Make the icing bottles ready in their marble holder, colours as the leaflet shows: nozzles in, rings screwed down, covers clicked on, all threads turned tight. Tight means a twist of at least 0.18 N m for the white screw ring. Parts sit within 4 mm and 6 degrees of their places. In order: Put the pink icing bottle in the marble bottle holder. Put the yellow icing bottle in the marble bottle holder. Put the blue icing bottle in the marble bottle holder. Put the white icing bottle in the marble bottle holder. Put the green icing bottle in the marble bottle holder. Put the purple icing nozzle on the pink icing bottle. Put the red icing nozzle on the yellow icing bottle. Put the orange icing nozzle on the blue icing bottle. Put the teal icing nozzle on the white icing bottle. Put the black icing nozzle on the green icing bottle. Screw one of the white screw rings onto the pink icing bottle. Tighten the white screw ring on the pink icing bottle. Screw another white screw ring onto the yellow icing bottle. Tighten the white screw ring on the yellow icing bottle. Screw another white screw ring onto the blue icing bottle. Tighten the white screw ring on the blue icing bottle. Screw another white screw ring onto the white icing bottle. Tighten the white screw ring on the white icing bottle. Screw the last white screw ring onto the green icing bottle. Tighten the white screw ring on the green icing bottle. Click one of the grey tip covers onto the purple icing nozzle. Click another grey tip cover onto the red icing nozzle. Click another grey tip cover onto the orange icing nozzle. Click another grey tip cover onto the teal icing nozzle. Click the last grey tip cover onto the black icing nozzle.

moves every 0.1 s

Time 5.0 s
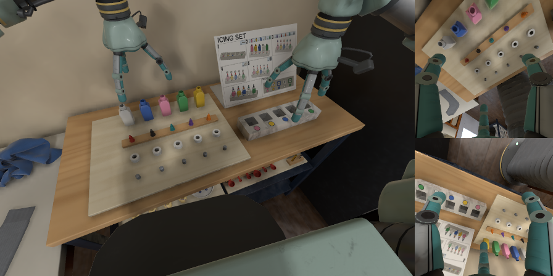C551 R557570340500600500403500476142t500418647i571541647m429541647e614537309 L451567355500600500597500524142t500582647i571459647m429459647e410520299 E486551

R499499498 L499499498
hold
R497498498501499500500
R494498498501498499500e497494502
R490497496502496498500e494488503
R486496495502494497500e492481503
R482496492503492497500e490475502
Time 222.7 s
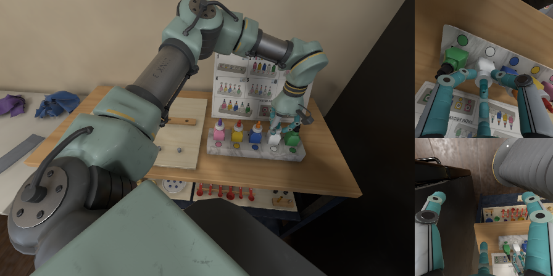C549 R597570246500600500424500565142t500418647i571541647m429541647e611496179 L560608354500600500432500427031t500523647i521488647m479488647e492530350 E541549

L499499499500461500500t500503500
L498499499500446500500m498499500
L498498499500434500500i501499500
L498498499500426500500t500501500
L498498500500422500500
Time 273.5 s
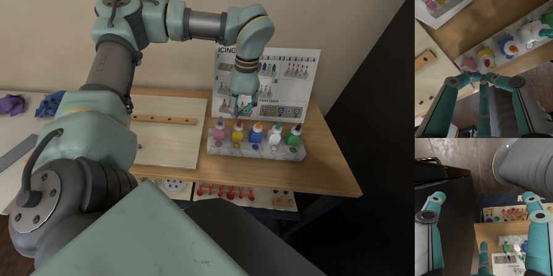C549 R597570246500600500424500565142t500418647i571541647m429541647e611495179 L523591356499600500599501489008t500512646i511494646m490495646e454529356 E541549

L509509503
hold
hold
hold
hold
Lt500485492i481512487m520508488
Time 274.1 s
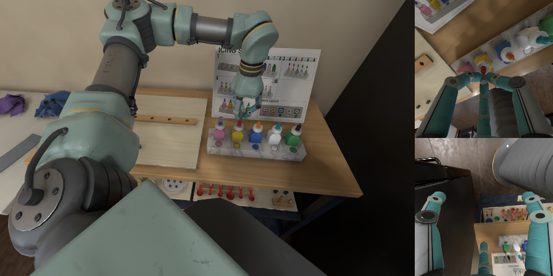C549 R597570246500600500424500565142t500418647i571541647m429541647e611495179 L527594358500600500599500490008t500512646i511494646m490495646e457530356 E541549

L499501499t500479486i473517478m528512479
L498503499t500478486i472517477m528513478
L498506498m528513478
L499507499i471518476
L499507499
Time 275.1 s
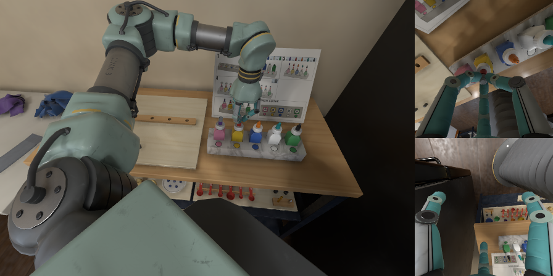C549 R597570246500600500424500565142t500418647i571541647m429541647e611495179 L527599357500600500599500489007t500511645i512494646m491495645e457533357 E541549

L499508499
L499508499
L499507499
L499509499
L499511500i471517476m528512479
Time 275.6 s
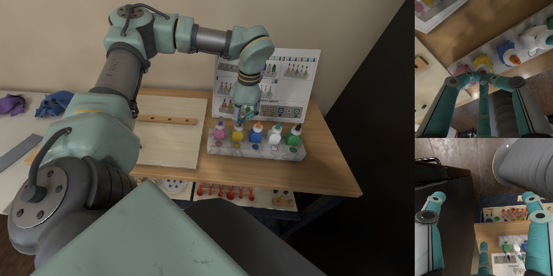C549 R597570246500600500424500565142t500418647i571541647m429541647e612495179 L527601358500600500599500490007t500511645i512494646m491495645e457534357 E541549

L499513500
L499510500
L499499500i471517478m527515478
hold
hold
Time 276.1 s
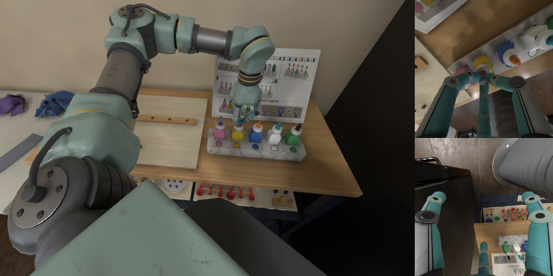C549 R597570246500600500424500565142t500418647i571541647m429541647e612495179 L527601358500600500599500490007t500511644i512493645m491496645e457534357 E541549

hold
hold
hold
Lt500487493i481511488m517509489
L499499500t500498499i496502499m503502499
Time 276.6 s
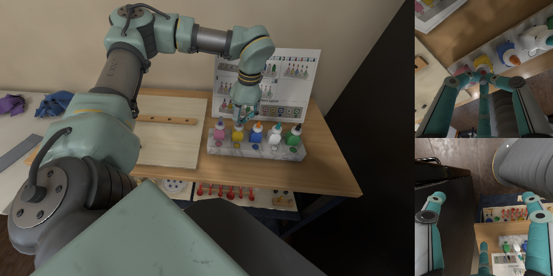C549 R597570246500600500424500565142t500418647i571541647m429541647e611495179 L527601358500600500599500489007t500511645i512493645m491496645e457534357 E541549

Lt500501500i501499500m499499500
L498496500t500502500i502499500m499499500
L496482499t500503499i503498499m498499499
L490467498t500506500i505497500m494496500
L473461497t500514500i511494500m487492500
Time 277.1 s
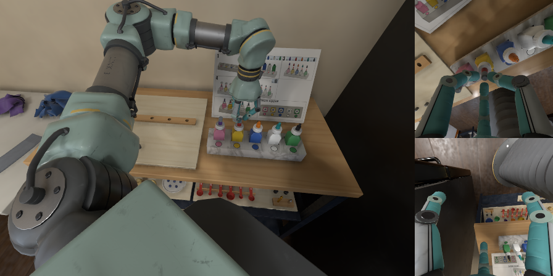C549 R597570246500600500424500565142t500418647i571541647m429541647e611495179 L526596357500600500599500490018t500517645i516491645m486493645e456532356 E541549

L452467495t500512501i509495501m488492501
L435483494t500508501m492495501
L425500495
L422513495t500501501m499499501
L422520494
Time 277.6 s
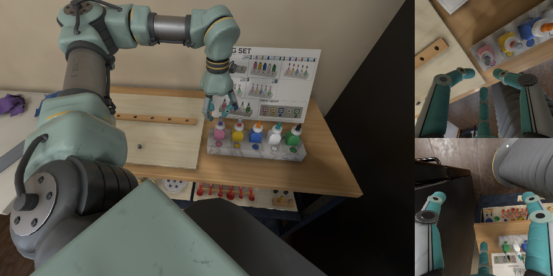C549 R597570246500600500424500565142t500418647i571541647m429541647e612495179 L502592356501600500599499490039t500528646i524486646m476486646e435531353 E541549

L423523494
L423524493
L423525493
L423525493
L423525493
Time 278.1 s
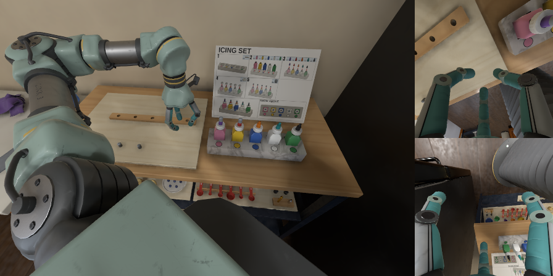C549 R597570246500600500424500565142t500418647i571541647m429541647e612495179 L474602354501600500599499490040t500528647i524486646m476486647e407544341 E541549

L423525493
L423526493
L423526493e451545440
L425528493e458541439
L429529493
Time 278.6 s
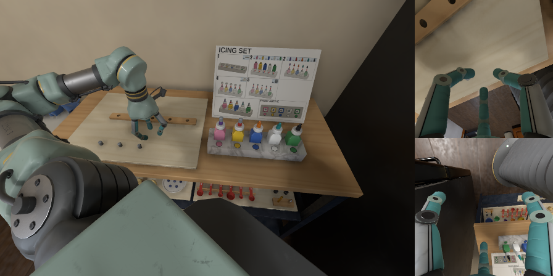C549 R597570246500600500424500565142t500418647i571541647m429541647e612495179 L446612353501600500599499490040t500528647i524486646m476486647e386561320 E541549

L442531494
L457529495
L475521497
L488512498
hold
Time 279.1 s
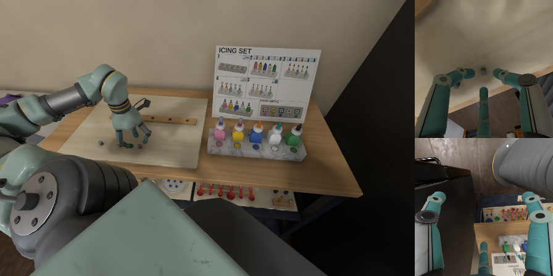C549 R598570246500600500424500565142t500418647i571541647m429541647e612495179 L432621352500600500599500489040t500528647i524486646m476486647e379567306 E541549

hold
hold
hold
L500504498t500495500i496502500m504503500
L500510498
L500516498t500495500m505503500e501507499
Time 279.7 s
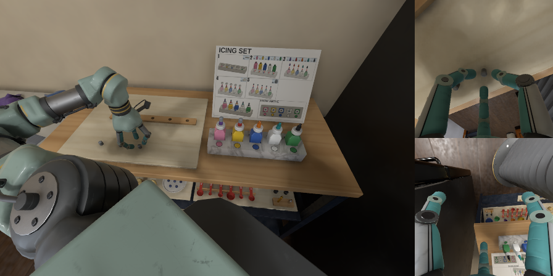C549 R597570246500600500424500565142t500418647i571541647m429541647e612495179 L432623352500600500599500490032t500524647i521488646m479488647e379568306 E541549

L500518499t500495500i496502500m505503500e501508499
L500516499t500495500i496502500m505502500
L500511499t500495500m505503500
L500506498t500495500i496502500m505503500
Lt500495500i496502500m505503500
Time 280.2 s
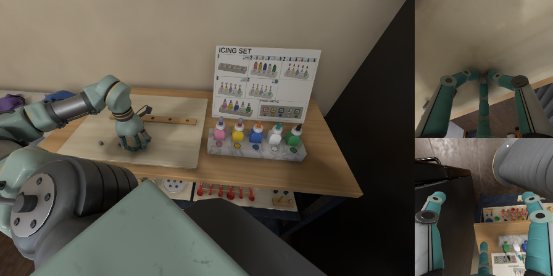C549 R597570246500600500424500565142t500418647i571541647m429541647e612495179 L432628352500600500599500490019t500517647i516490646m485492647e379570306 E541549

L500500499t500495500i496502500m505503500
L500499499t500495500i496503500m505503500
Lt500495500i496503500m505503500
L502497499t500499500i499501500m502501499
L511486498t500494497i492504496m508505495
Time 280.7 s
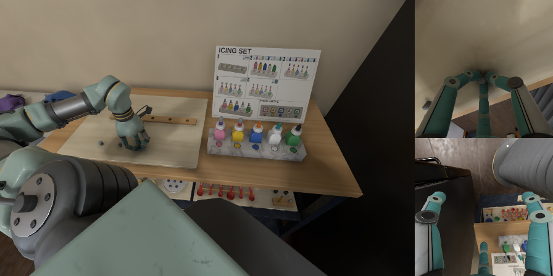C549 R597570246500600500424500565142t500418647i571541647m429541647e612495180 L432628352500600500599500490011t500513647i514492647m489494648e379570306 E541549

L524474496t500489494i486508491m515508490
L542465494t500488493i485509490m515509490e516485535
L557463491t500491495i488507493m512506493e523479547
L568465490e534467559
L574468490i489507494m512505494
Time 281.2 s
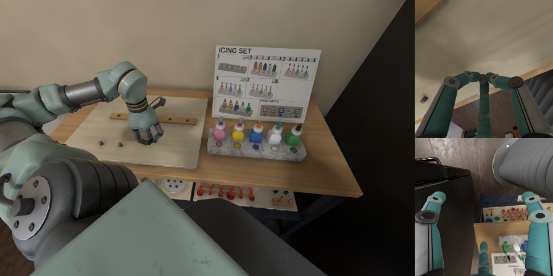C549 R598570246500600500424500565142t500418647i571541647m429541647e612495179 L450617350500600500599500489008t500511646i512492646m490496646e385564318 E541549

L576470491i488508493m513505493
L578472492t500490495i487509492m515506492
L578472494t500488493i485510490m517507490
L578472495i484510490
L579472498
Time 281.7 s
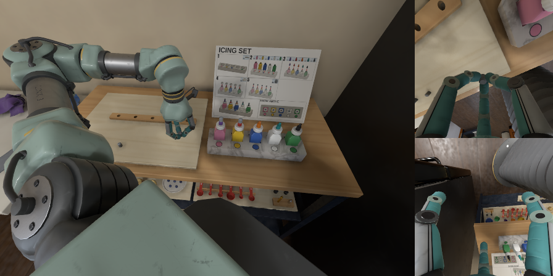C549 R597570246500600500424500565142t500418647i571541647m429541647e612495179 L478607348499600500599501490008t500511646i512493646m490495646e406545340 E541549

L579472500
L579472502e580463532
L578473504e580467525
L578473506e579471519
L578473508e579474513
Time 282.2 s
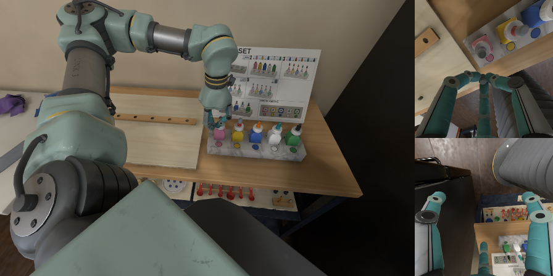C549 R597570246500600500424500565142t500418647i571541647m429541647e612495179 L507597350499600500599501490008t500511646i512492646m490495646e434531353 E541549

L578474510
L578475511
L577481512
L574488512
L560502510
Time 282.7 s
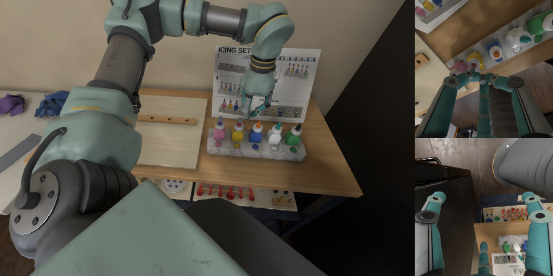C549 R597570246500600500424500565142t500418647i571541647m429541647e611495179 L535590354499600500599501490008t500511646i512492646m490495646e463524354 E541549

L543513508m517506490
L523515504
L510511502
hold
hold
